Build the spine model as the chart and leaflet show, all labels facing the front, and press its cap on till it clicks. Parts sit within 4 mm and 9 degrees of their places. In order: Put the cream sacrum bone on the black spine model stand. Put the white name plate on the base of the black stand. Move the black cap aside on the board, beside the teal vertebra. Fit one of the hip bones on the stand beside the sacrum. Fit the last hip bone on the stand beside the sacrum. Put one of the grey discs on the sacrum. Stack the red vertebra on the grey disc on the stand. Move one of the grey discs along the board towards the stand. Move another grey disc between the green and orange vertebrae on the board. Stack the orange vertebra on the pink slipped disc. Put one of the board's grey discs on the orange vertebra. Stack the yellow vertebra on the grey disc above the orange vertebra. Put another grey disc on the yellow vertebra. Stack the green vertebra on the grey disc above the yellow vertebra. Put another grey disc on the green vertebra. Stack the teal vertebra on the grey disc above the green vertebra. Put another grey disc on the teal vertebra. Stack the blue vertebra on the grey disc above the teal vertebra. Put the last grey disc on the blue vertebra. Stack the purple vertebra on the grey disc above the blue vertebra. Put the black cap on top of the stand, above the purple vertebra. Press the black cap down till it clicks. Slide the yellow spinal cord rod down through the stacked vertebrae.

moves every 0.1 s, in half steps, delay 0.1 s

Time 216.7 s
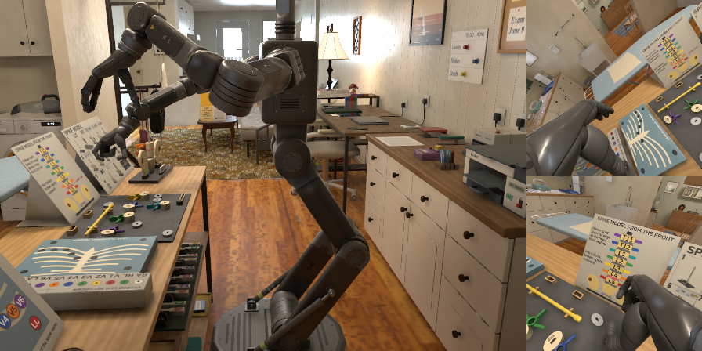C517 R359602629504589455400500493026t516519606i516575608m506544574r490540566l479539560e431534701 L405533520501600497600499503096t515512623i521394624m504394625r487393622l472396602e478521479

R484614484497538499500
R487604492499532498500e529578492
R491580497500524500500e526556502
R492556498500514500500
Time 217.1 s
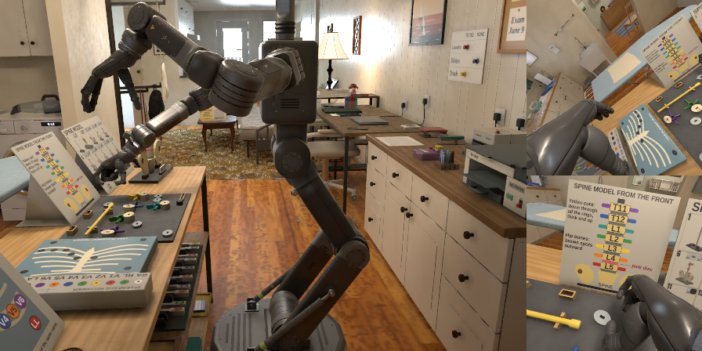C517 R357622626492588454401500517026t516519606i516575608m506544574r490540566l479539560e433549692 L405533520501600497600499503096t515512623i521394624m504394625r487393622l472396602e477522479

R493536500500508500500
R494522502
hold
R493512500 L494500502
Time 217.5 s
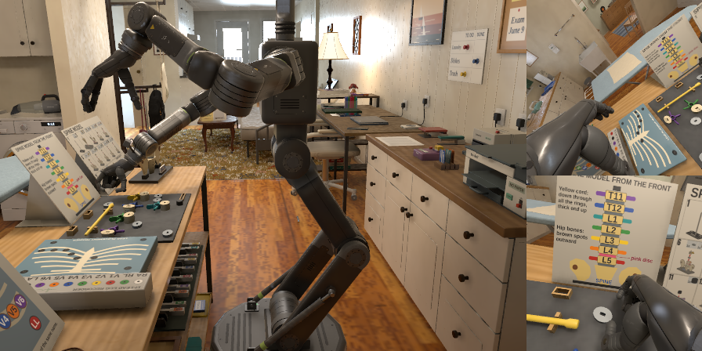C517 R357624626490588454402499519026t516519606i516575608m506544574r490540566l479539560e434552691 L405533520501600497600499503096t515512623i521394624m504394625r487393622l472396602e477522479

hold
hold
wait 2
R495510503
hold
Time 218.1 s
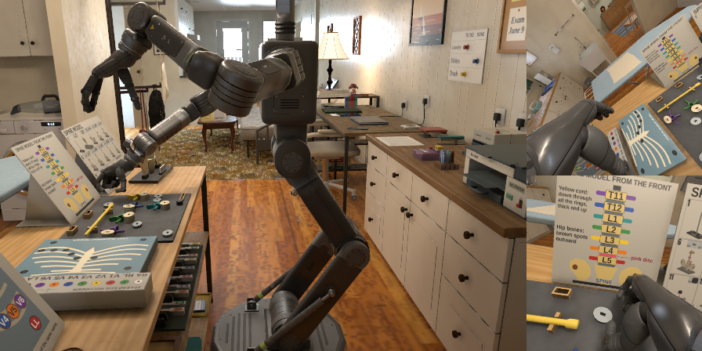C517 R357624626491588454402499519026t516519606i516575608m506544574r490540566l479539560e434552691 L405533520501600497600499503096t515512623i521394624m504394625r487393622l472396602e477522479

R495510503
hold
hold
R493514497
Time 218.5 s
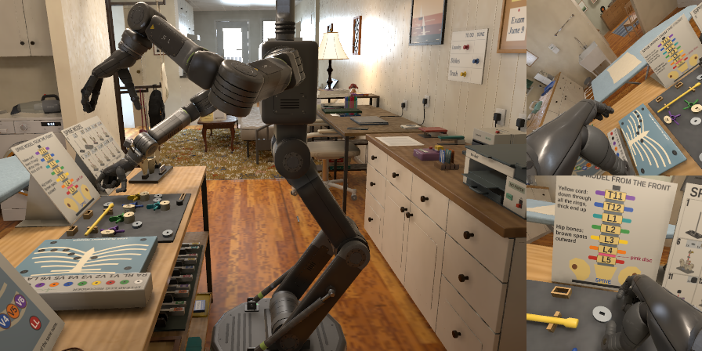C517 R357624626491588454402499519026t516519606i516575608m506544574r490540566l479539560e434552691 L405533520501600497600499503096t515512623i521394624m504394625r487393622l472396602e477522479

R493520493
R489536481
R485550471499500496500
R488556472
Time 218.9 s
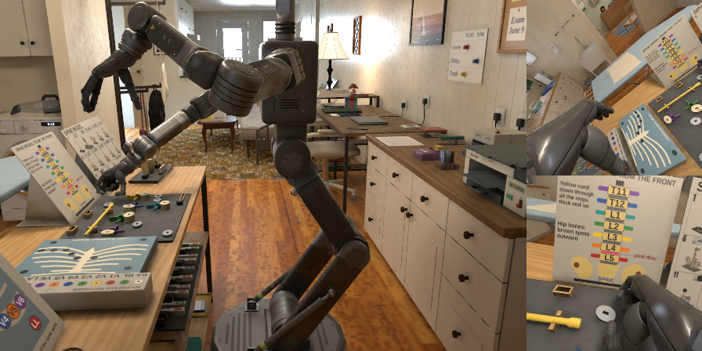C517 R356629622491588454402500519026t516519606i516575608m506544574r490540566l479539560e434555685 L405533521501600497600499503096t515512623i521394624m504394625r487393622l472396602e477522479

R489552481t500502500i500497500
R492540491t501504500i501495500
R492528498
Rt501503500i501495500
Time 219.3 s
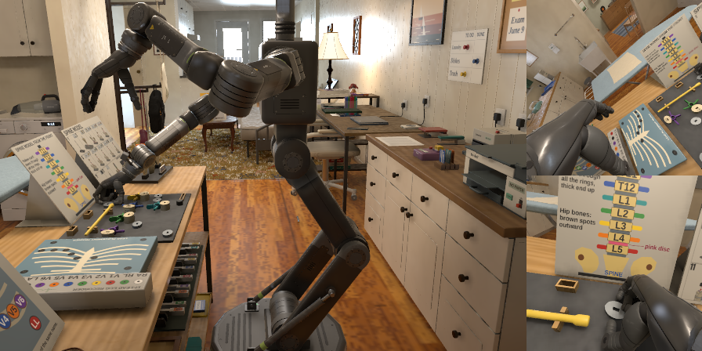C517 R356635620491588454402500519021t517522606i517571608m506544574r490540566l479539560e435558679 L405533520501600497600499503096t515512623i521394624m504394625r487393622l472396602e477522479

Ri500495500
R492514498501498497500t500501500i500495500
Rt500503500i500495500
Rt500504500i500495500
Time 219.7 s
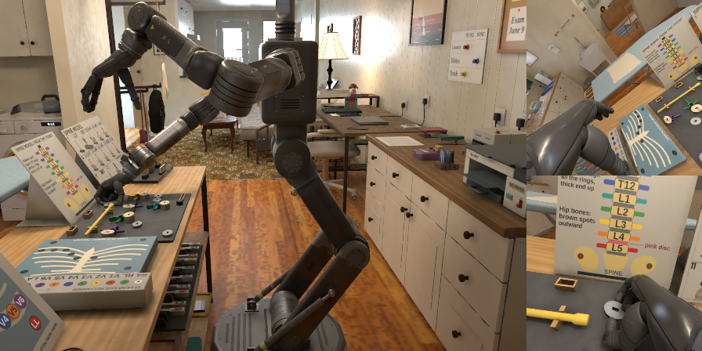C517 R356635620491588454402500519016t517524607i517566608m506544574r490540566l479539560e435558678 L405533520501600497600499503096t515512623i521394624m504394625r487393622l472396602e477522479

Rt500501500i500499499
R493512500t500503499i501497498m500500498r500500498l500500498
R493504500t500505498i501494497m500500497r500500497
R493492505m500500497l500500497
R492472527t500506498i501492497m500500497r500500497e505474581
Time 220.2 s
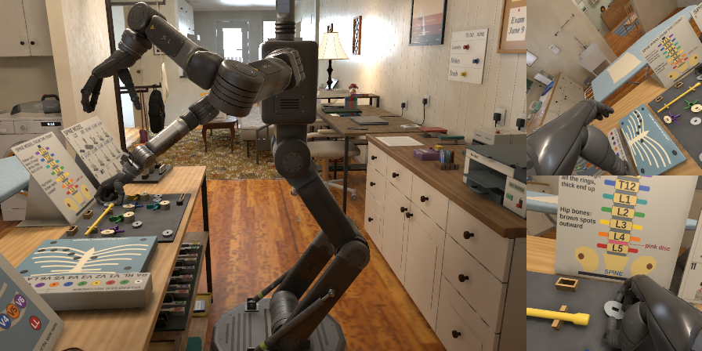C517 R356634620491588454402500519015t517525606i517566608m506544572r490540564l479540558e434558680 L405533520501600497600499503096t515512623i521394624m504394625r487393622l472396602e477522479

R492452555m500500497r500500497l501500498
R491434582501496497500m500500497l501501498
R492424601m500500497r500500497l501501498
R492420608499496498500m500500497l500500498e530420630
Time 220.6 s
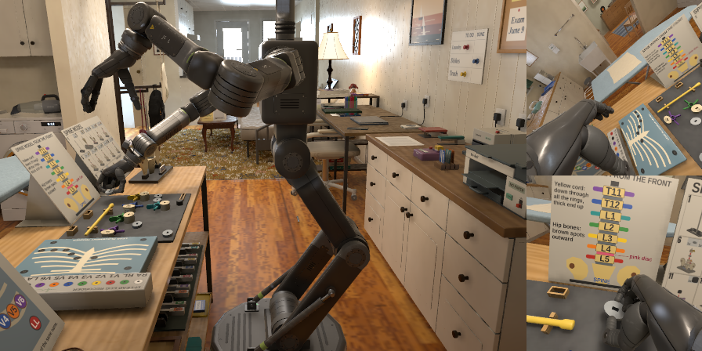C517 R356619636492588454402500518015t517526607i517566608m506544568r490540560l479540555e435547698 L405533521501600497600499503096t515512623i521394624m504394625r487393622l472396602e477522479

R493422609499494498500e537418620
R492420611m500500497r500501497l500500498
R493420612499496496500
R491418613501494497500
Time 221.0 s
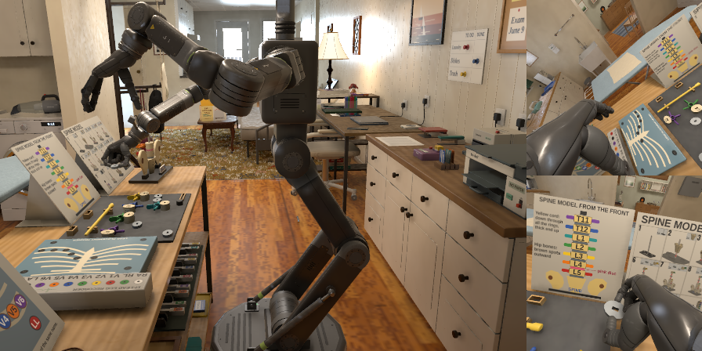C517 R356600658493588454401500516015t517526607i517566608m506544564r490541557l479540552e439532716 L405533521501600497600499503096t515512623i521394624m504394625r487393622l472396602e477521479

R491420616501494497500m500501499r499501499l500501499
R489420614
R489418614499496498500
R491416613500494500500m500501499r500502499l500501499e570456566
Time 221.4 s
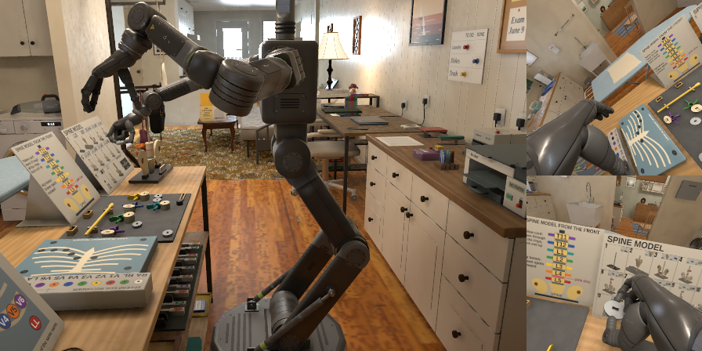C517 R356582682495588453401501513015t517526607i517566608m506545563r490542557l478541552e448524727 L405533521501600497600499503096t515512623i521394624m504394625r487393622l472396602e477522479

R490418612500494500500e566458556
R490416612e561462550
R490416612502496499500
R490428602502496499500
